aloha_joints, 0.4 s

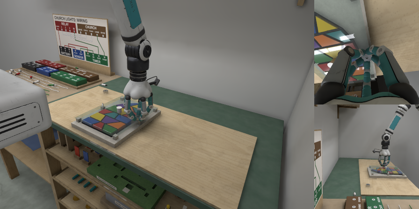R joints 1 40 115 0 26 153, 527 -5 64, 0 0 -100, -89 -45 0, 21, tips 0 -18 146, 15 -12 146, 15 12 146, -9 15 146, -17 -1 145. Torso joints 812. Base. Camera 20 -423 438, 75 49 -44, 57 -82 5
[0.012, 0.696, 2.000, -0.002, 0.447, 2.664, 0.13, 0.000, -0.018, 0.146, 0.015, -0.012, 0.146, 0.015, 0.012, 0.146, -0.009, 0.015, 0.146, -0.017, -0.001, 0.145, 0.812, 0.000, 0.000, 0.000]

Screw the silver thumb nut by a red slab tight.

[0.014, 0.694, 2.001, -0.004, 0.449, 2.672, 0.16, 0.000, -0.021, 0.146, 0.018, -0.013, 0.145, 0.017, 0.015, 0.145, -0.010, 0.018, 0.145, -0.020, -0.002, 0.145, 0.812, 0.000, 0.000, 0.000]
